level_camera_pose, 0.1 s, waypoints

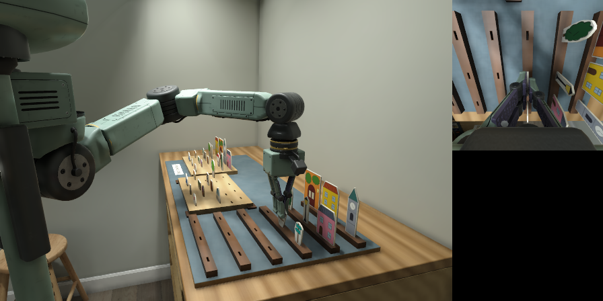R 133 296 634, 0 100 0, 96 0 26, 2. Base. Camera 369, 0 23 97, 100 1 0
R533574409500600500596500526002 B500500500

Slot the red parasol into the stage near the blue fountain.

R532568411500600500597500526000
